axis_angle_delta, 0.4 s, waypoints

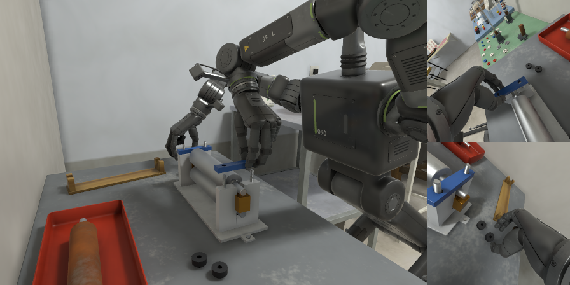R 476 -260 52, 0 0 -100, 100 0 0, 37, tips 15 21 124, 23 73 126, 6 73 125, -10 40 66, -21 39 59. L 455 116 151, 6 1 -100, 2 -100 -1, 11, tips 15 -33 124, 23 -59 126, 5 -59 125, -10 -43 56, -22 -42 51. Base. Camera 738 584 340, -39 -88 -27, -92 40 0

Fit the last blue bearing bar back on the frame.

right position: 0.1 0.2 0.1; rotation: 0.39 -0.39 -0.84 0.5; gripper: 3.8; thumb: 0.0 -0.1 0.1; middle: 0.0 0.0 0.0; ring: 0.0 0.0 0.0; little: 0.0 0.0 0.0
left position: -0.1 0.2 0.0; rotation: 0.10 0.34 -0.94 0.2; gripper: 0.0; thumb: 0.2 -2.7 -1.1; index: -0.2 1.6 -0.6; middle: 0.0 1.2 -0.6; ring: 0.0 0.1 0.0; little: 0.1 0.1 0.0
base: 0.0 0.0 0.0
